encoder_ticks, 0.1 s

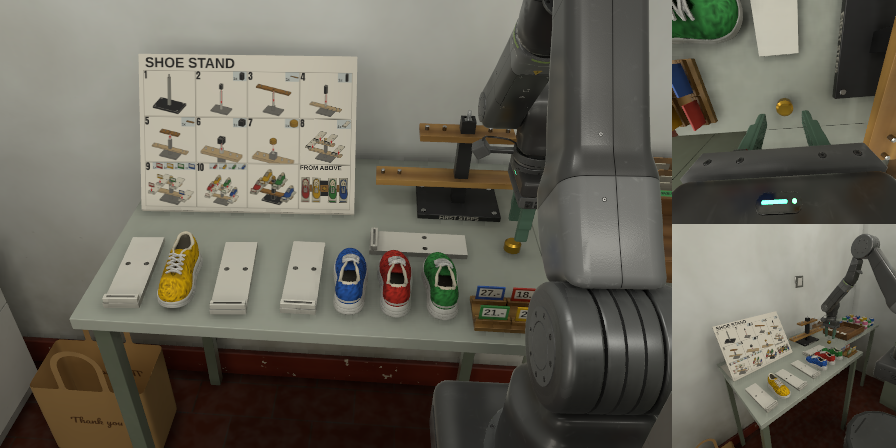R joints -2 48 93 0 39 -87, 538 -46 61, 0 0 -100, 100 -1 0, 50. Torso joints 453. Base. Camera -324 223 687, 80 5 -60, 6 -100 0
2023,2597,3106,2051,2487,1053,50,453,0,0,2048

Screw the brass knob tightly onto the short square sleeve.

2023,2608,3104,2051,2478,1047,46,453,0,0,2048
